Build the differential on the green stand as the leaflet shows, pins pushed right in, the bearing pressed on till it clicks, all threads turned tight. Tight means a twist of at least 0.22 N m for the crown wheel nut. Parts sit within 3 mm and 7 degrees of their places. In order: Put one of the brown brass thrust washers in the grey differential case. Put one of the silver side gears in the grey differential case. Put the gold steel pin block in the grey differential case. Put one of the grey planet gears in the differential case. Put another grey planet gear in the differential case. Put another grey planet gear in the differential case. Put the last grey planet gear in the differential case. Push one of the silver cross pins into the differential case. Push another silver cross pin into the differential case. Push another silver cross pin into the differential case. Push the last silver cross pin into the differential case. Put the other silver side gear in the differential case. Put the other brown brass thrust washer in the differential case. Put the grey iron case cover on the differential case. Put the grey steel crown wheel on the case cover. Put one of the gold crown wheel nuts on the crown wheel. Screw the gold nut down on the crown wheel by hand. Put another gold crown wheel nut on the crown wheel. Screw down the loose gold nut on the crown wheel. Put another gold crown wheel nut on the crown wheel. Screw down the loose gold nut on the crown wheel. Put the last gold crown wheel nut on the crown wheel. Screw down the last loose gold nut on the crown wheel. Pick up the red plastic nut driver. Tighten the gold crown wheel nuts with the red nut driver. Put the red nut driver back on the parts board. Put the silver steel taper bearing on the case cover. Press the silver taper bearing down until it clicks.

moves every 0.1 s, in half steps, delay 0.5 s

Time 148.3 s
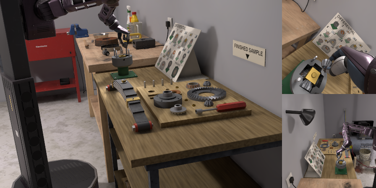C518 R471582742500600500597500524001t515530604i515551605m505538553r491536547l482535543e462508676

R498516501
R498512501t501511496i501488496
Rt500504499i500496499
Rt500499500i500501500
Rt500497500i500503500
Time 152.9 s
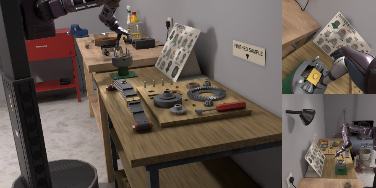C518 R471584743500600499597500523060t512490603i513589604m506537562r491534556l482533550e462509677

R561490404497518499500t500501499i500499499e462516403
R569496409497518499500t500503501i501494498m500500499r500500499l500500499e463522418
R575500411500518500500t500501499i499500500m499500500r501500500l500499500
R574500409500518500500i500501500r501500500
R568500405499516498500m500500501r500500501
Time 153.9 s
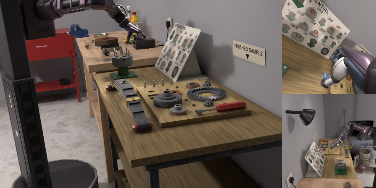C518 R492576699499600500600501495031t513510591i513569592m505537562r492534555l482532550e447514636

R470498388500514500500
R471500390500514500500e416524454
R472500387497514499500
R472500387497514499500
R469500389500514500500
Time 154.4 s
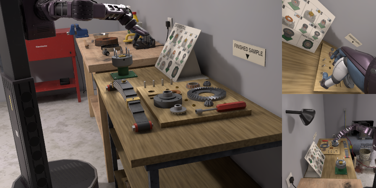C518 R497576670500600500598500481031t513509591i513569592m505537563r491534556l482532550e429526619

R461500392500516500500
R451500397498516501500
R441498404498518501500e418496486
R432498409500518500500e413496491
R426498411500518500500e412502496
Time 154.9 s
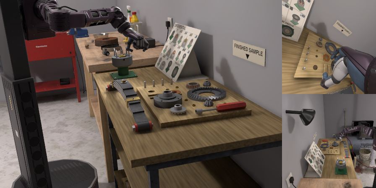C518 R490576640500600500595500469031t513509591i513569592m505537563r491534556l482532550e408531610

R423500413500518500500
R424500415498520501500
R427500413498520501500
R430500409498522501500e441504511
R433500406500524500500
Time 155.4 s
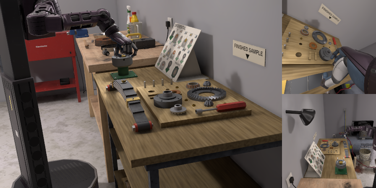C518 R475576614500600500589500455031t513509591i513569592m505537563r491534556l482532550e385532607

R437500406500524500500
R440502402500524500500
R443506401498526501500
R451520404498524501500
R459538405498522501500e512526501
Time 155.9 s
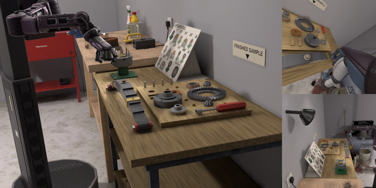C518 R458576592500600500581500441031t513509591i513569592m505537563r491534556l482532550e370531608

R472554414498520501500e528534498
R483562428498516501500
R493550448498510501500
R496534469497506499500
R498518486
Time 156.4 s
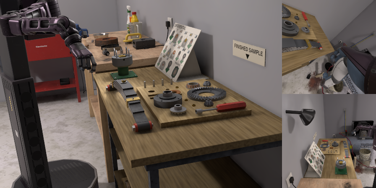C518 R441579564500600501565500424031t513509591i513569592m505537563r491534556l482532550e365533610

hold
R502498504500500500500
hold
hold
hold
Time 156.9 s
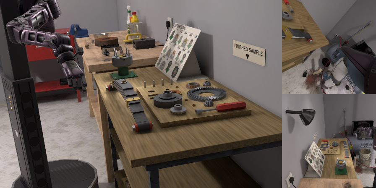C518 R437591549500600500556500417031t513509591i513569592m505537563r491534556l482532550e371538609

hold
R503500505
hold
R504500505
hold
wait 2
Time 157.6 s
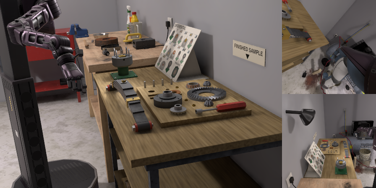C518 R437592548500600500556500417031t513509591i513569592m505537563r491534556l482532550e371539609

B499498502
B495494510
B490487521
B484480532
B479473542
R500500500 B475466552
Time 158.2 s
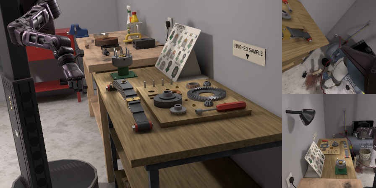C518 R438592549500600500557500418031t513509591i513569592m505537563r491534556l482532550e372539609

B471460560
B468455567
B465452574
B464448579
B462446582
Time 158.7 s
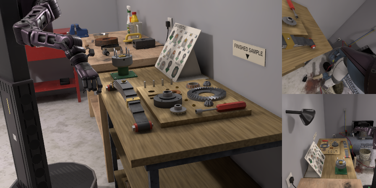C518 R456592547501600500566500425031t513509591i513569592m505537563r491534556l482532550e383539599

B462444584
B461444585
B463446582
B464448579
B466451574
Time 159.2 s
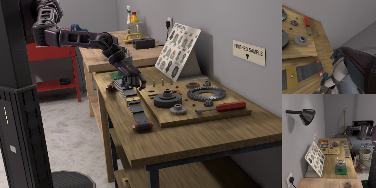C518 R496592550500600500584500445031t513509591i513569592m505537563r491534556l482532550e412539581

B468455568
B471461561
B475466553
B479472543
B483478533
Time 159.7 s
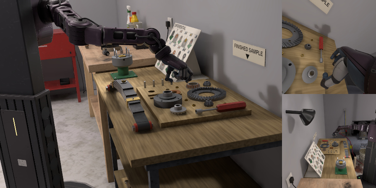C518 R537592565500600500596500472031t513509591i513569592m505537563r491534556l482532550e447539571

B489486522
B494493512
hold
hold
hold
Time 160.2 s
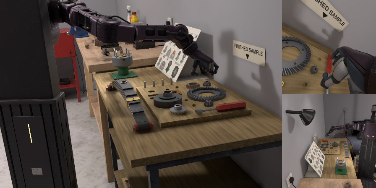C518 R558592579500600500599500488031t513509591i513569592m505537563r491534556l482532550e467539569

hold
R500514500
R498528496
R496546495500502500500
R496560495
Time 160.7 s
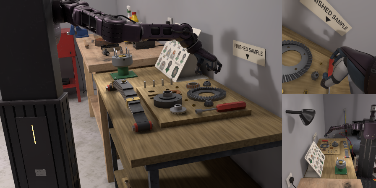C518 R561591582500600500600500491031t513509591i513569592m505537563r491534556l482532550e472539570

R497564495
R498562492
R497548495497502499500
R496532497
hold
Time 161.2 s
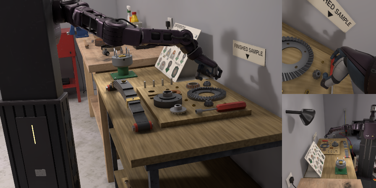C518 R561599581500600501600500490031t513509591i513569592m505537563r491534556l482532550e473541571

R496504502500500500500
hold
hold
hold
hold
